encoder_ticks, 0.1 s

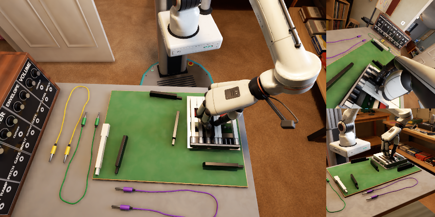R joints -9 33 81 -68 103 90, 657 -47 934, -1 -4 -100, -23 -97 4, 7, tips 21 53 176, 34 81 178, 9 81 177, -14 61 79, -31 60 72. Torso joints 455. Camera 894 -259 1545, -47 7 -88, 20 98 -3
1946,2424,2967,1276,3215,3070,7,21,53,176,34,81,178,9,81,177,-14,61,79,-31,60,72,455

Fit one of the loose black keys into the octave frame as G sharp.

1946,2424,2967,1278,3215,3069,8,21,52,176,33,82,178,9,82,177,-14,62,79,-31,59,73,455
